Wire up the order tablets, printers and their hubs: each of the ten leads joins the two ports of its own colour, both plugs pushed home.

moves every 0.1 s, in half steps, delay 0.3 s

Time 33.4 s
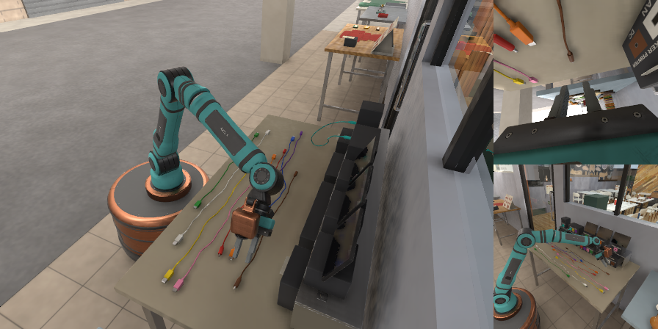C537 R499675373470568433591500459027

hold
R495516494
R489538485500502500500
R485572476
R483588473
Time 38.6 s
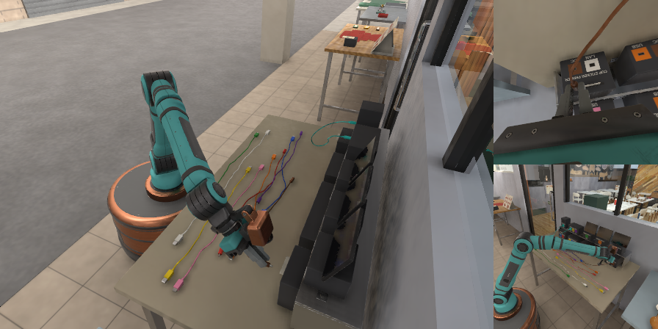C537 R516671369566568469543500590011

R514564496
R514566496
R514556496
R514542496
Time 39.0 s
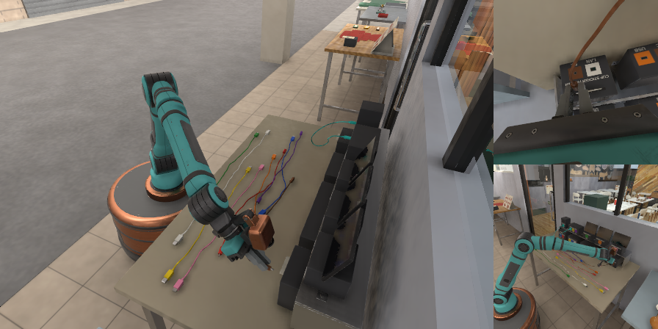C537 R517676368566568469543500590011

R515522495
R515506495
R519498493
R523496492
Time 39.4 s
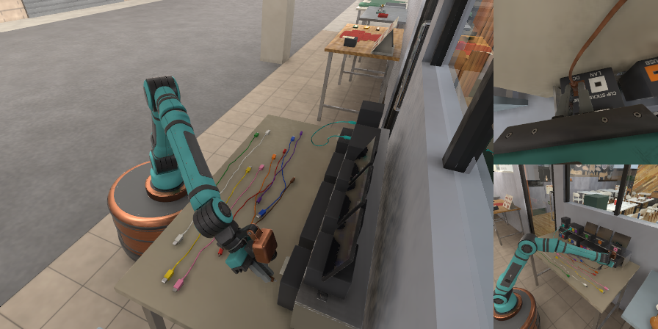C537 R520687367566568469543500590011

R524498491
R522496490
R520494491
R519496493
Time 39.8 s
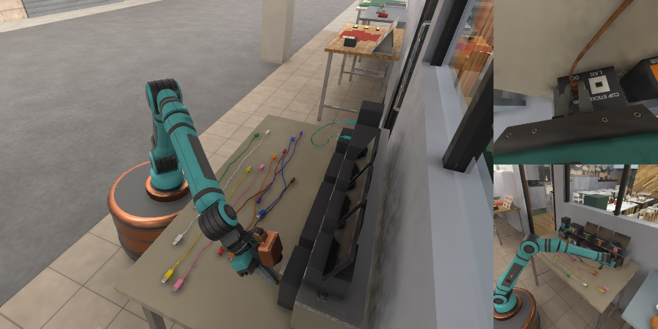C537 R524687365566568469543500590011

R516496492
hold
R503496501
R497496504
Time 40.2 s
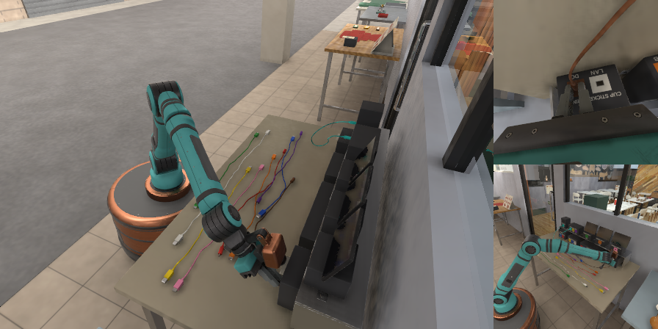C537 R525687364566569469542500591011

R495496504
hold
hold
hold
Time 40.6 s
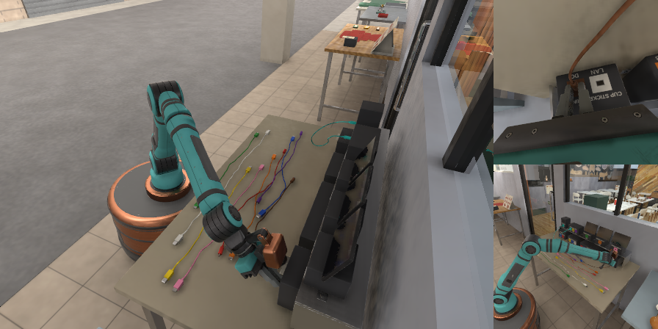C537 R525687364566568468543501590011

hold
hold
hold
R497496504502500499516
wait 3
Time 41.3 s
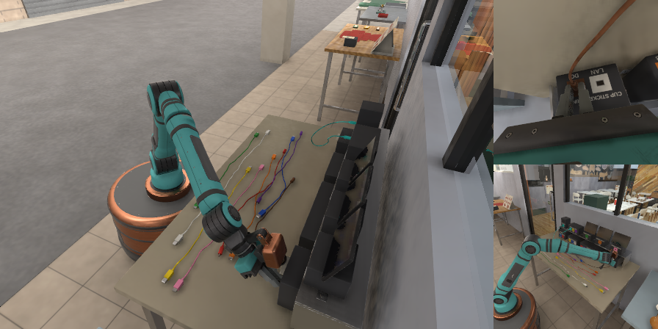C537 R525687364566568468543500590015

R490488507500498500500
R476474514500496500500
R458452533500490500500
R445434556500480500500
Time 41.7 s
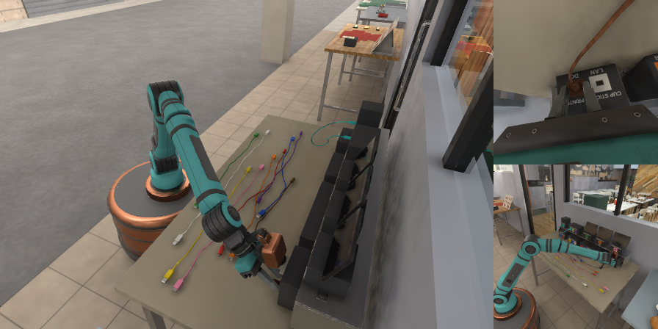C537 R525687365566568469543500590027

R445430583500470500500
R454436605500462500500
R471448618500456500500
R491460623500452500500
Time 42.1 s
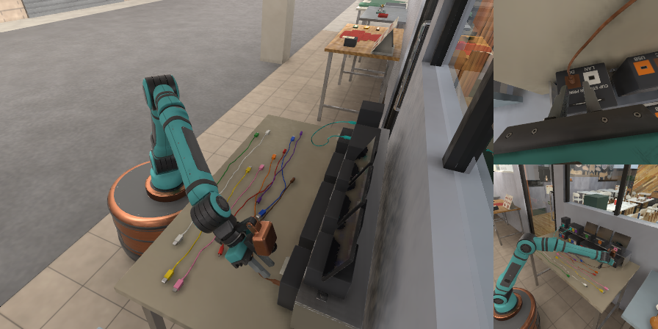C537 R516678373569568476533500594027

R512468626500452500500
R525478628502452500500
R536482628502452500500
R541486628502452500500
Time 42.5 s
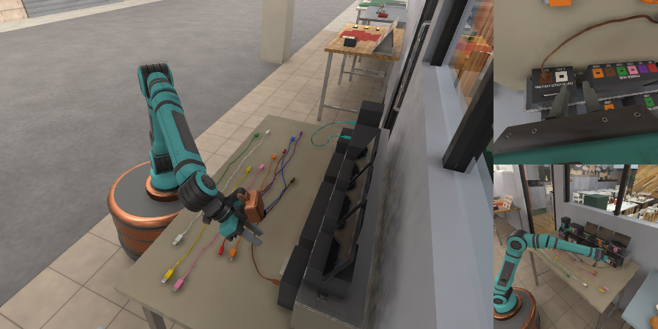C537 R514670394573568495506501600027

R549488629500452500500
R550490629500452500500
R554490632502450500500
R554492630502450501500
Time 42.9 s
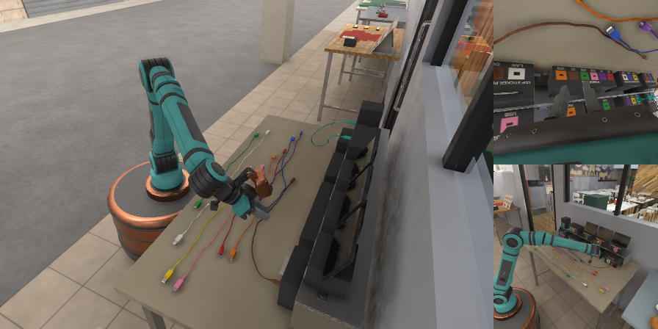C537 R521668416572568516478501597027

R554492629502452501500
R555492629500452500500
R554490631500452500500
R554492631500452500500
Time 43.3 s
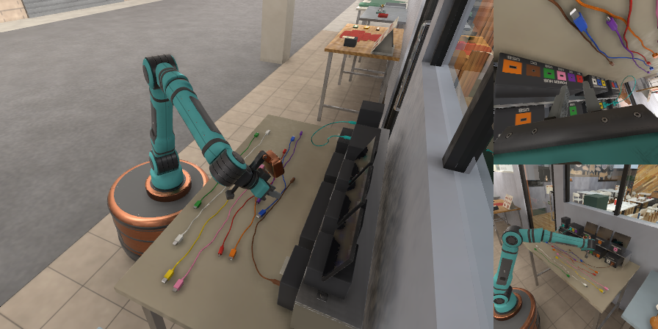C537 R530667439564568536450500587027

R552492628502452501500
R552492627501452501500
R546492610501458501500
R536494586502468499500
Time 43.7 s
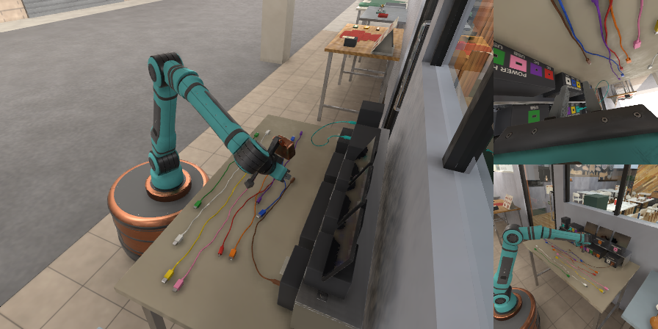C537 R540665462550568553427501569027

R522496555502480499500
R511496529
R503496512500496500500
hold
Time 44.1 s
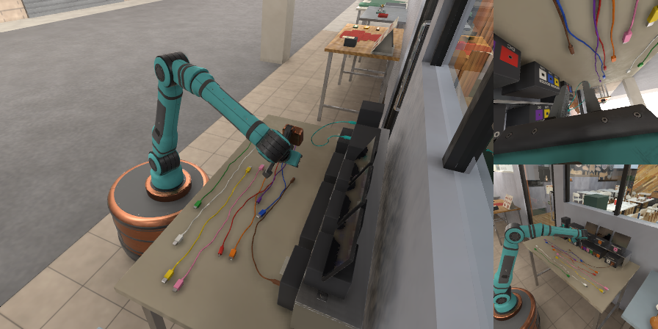C537 R547665478538568562414500552027

hold
hold
hold
hold
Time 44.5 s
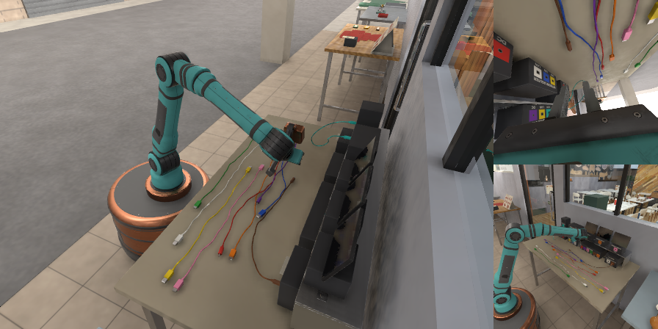C537 R548665479537568563414500550027

R502518508
R507540512
R513572523
R516594528500502500500
R514608529
R511608523500502500500
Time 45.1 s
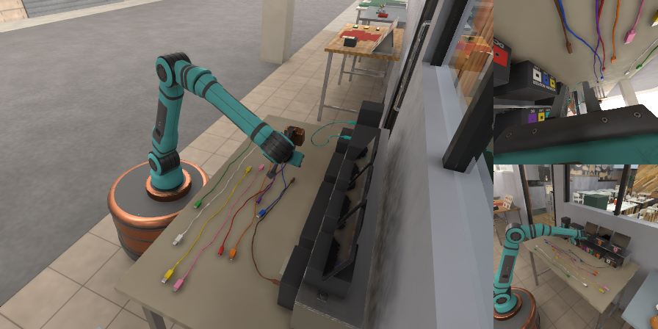C537 R549669480537568563414500550027

R507588517
R503564510
R500532504
hold
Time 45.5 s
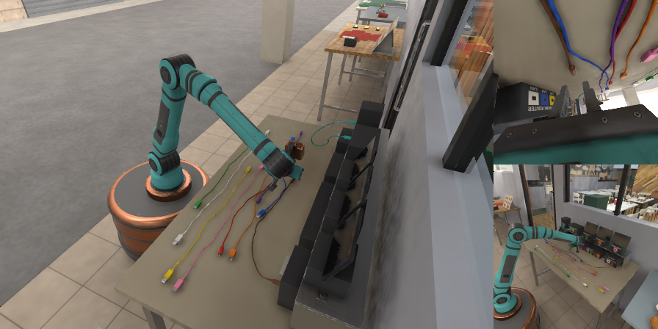C537 R551690485537568563414500551027

hold
hold
R499498503500500500473
hold
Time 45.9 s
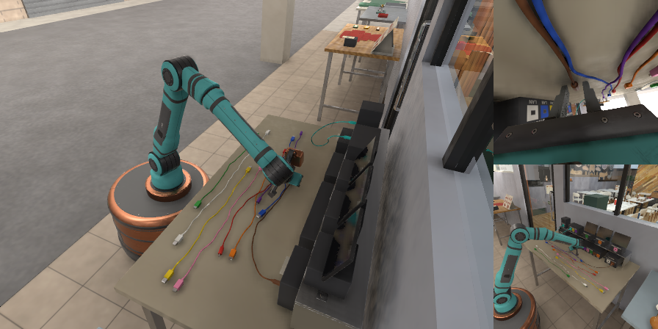C537 R552695485537568563414500551027

hold
hold
R498484501500502500500
R497464499500506500500
R493440488500514500500
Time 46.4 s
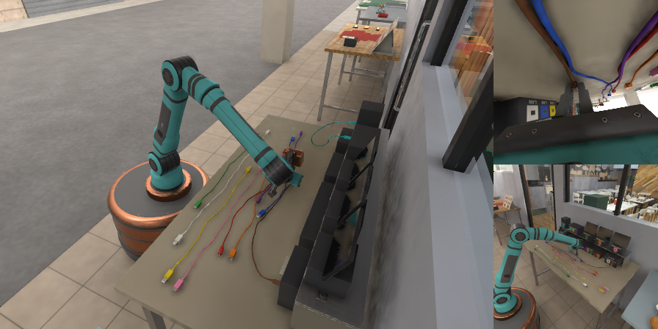C537 R552695485537568563414500551011

R485424472499526498500
R479424456499538498500
R475434447500544500500
R475444443500548500500
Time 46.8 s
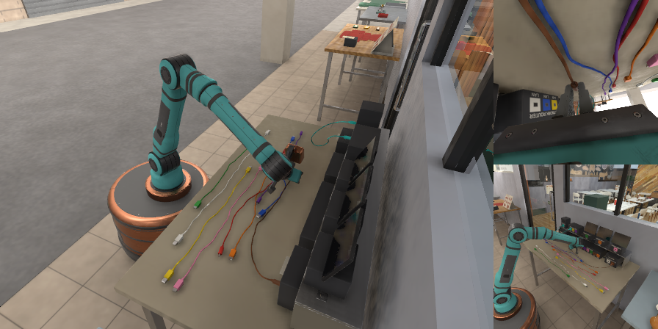C537 R551687483542568560418500558011

R475450441499548501500
R474454440497548500500
R472460439498546499500
R471470436498546499500
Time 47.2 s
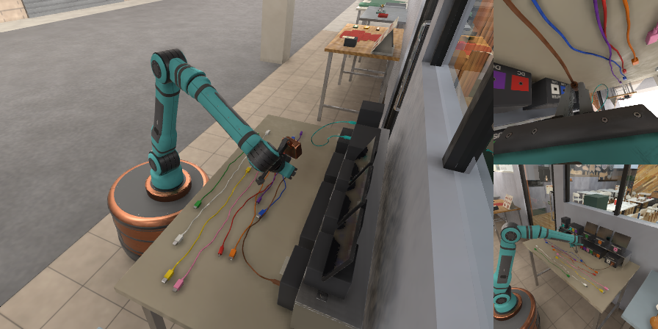C537 R547676473557568546438499578011

R470478432500546500500
R469488431499548502500
R469496429500548500500
R468500429498548499500
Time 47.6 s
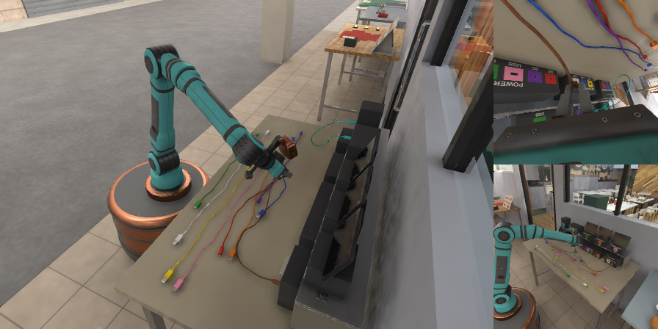C537 R542670461568568528463500593011

R469502425498548500500
R472502424498548502500
R475502423498546502500
R479500424498546500500
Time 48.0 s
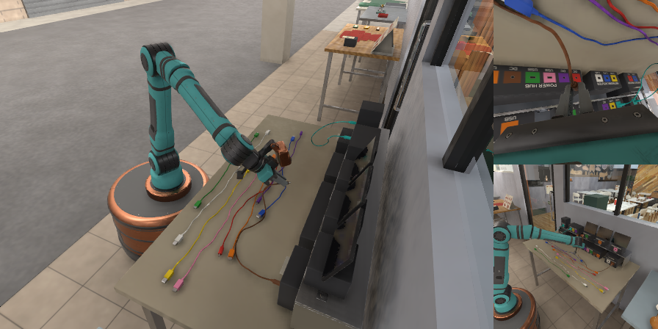C537 R537670449573568510488499599011

R481500421498546500500
R494498420498546500500
R510498418498544500500
R528498428498536501500
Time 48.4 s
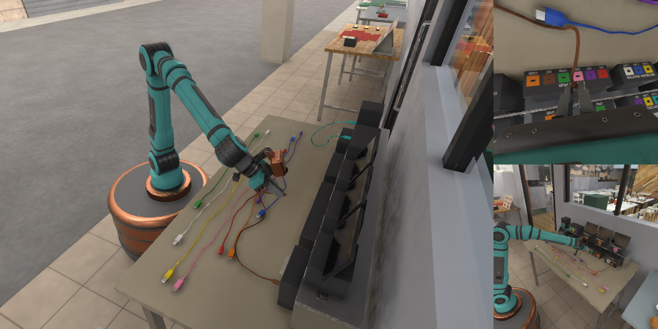C537 R532671433572568486520499598011

R540498446
R537496469
R523496487499502498500
hold
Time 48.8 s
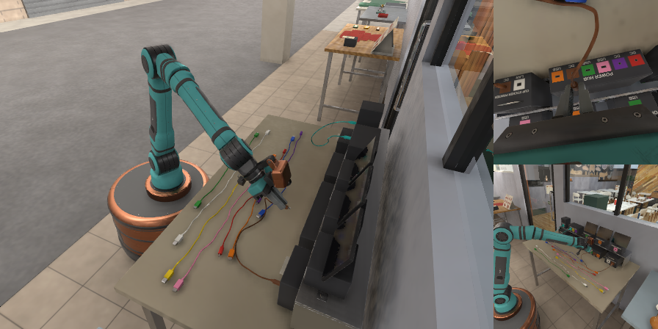C537 R535671421567568471540500591011

R499496503
hold
hold
hold
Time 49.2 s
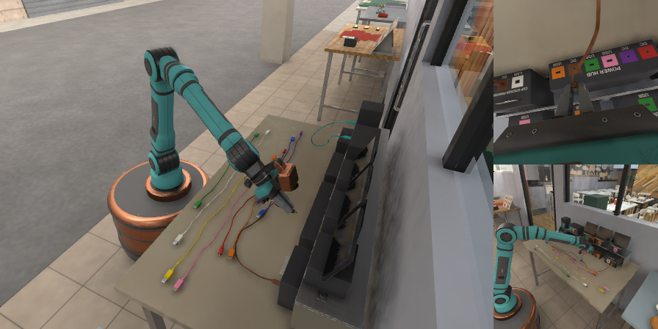C537 R539671418567568469542500591011

hold
R504520500
R510546498498502501500
R514568496
R514570496
R512556497
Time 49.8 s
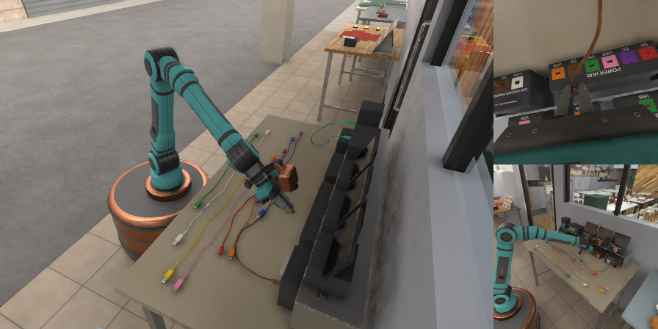C537 R539673418567568469542500591011

R513540494
R513522494
R514508493
R519500493
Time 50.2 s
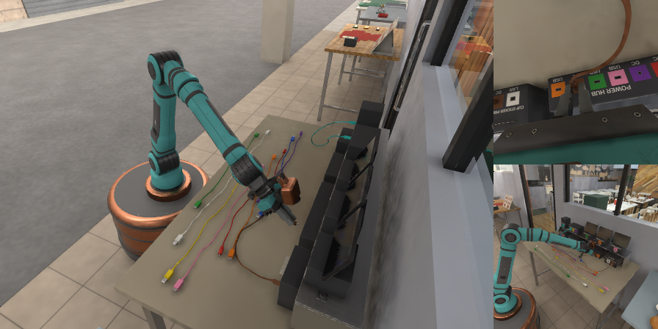C537 R542686417566568468543500590011

R523498492
R524498491
R522496490
R522496490
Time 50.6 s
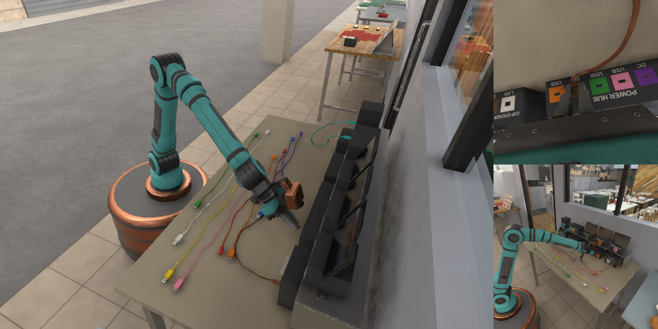C537 R546688415566568468543500590011

R518496491
R516498492498500496500
hold
R503498501
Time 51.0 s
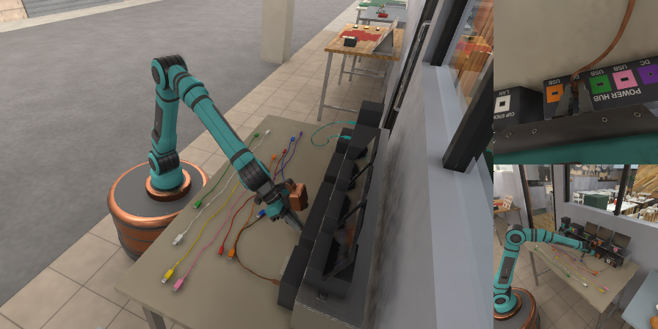C537 R548687414565569469543500590011

R497498503
R495498504
hold
hold
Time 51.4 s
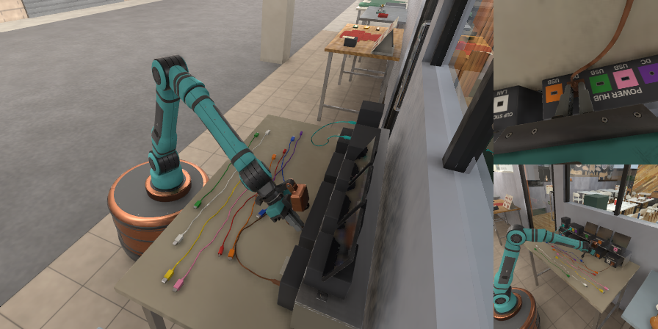C537 R548687414566569469543500591011

hold
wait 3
R497496504500500500516
hold
hold
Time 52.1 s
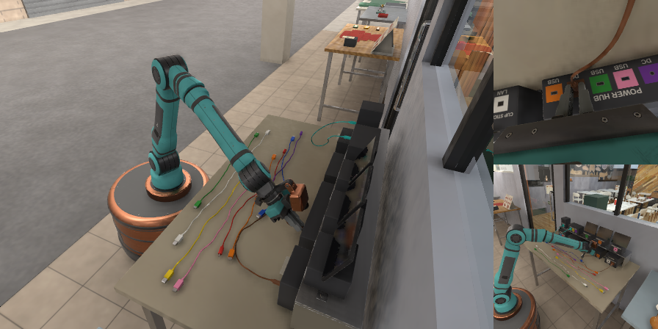C537 R548688414567568468543500590011

hold
R490488507500502500500
R477474513500508500500
R460458523500518500500
